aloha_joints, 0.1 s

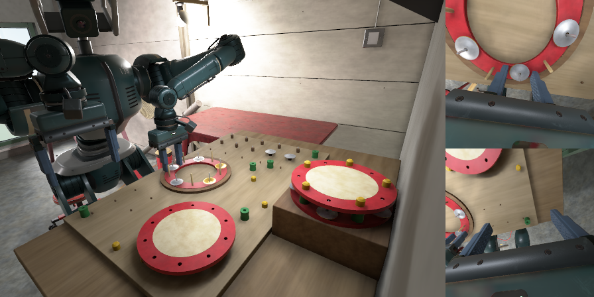R joints 121 52 -105 119 -69 90 -115, 375 -198 164, 0 0 -100, 0 -100 0, 110. L joints 109 25 -112 128 -84 69 -82, 303 60 39, 0 0 -100, 0 -100 0, 43. Torso joints 269. Base. Camera 869 -348 376, -60 69 -40, 77 64 -5
[1.907, 0.429, -1.953, 2.229, -1.459, 1.198, -1.423, 0.39, 2.109, 0.909, -1.829, 2.081, -1.203, 1.566, -2.013, 1.00, 0.269, 0.000, 0.000, 0.000]

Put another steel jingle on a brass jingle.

[1.908, 0.429, -1.952, 2.229, -1.458, 1.199, -1.424, 0.45, 2.109, 0.909, -1.829, 2.081, -1.203, 1.566, -2.013, 1.00, 0.269, 0.000, 0.000, 0.000]
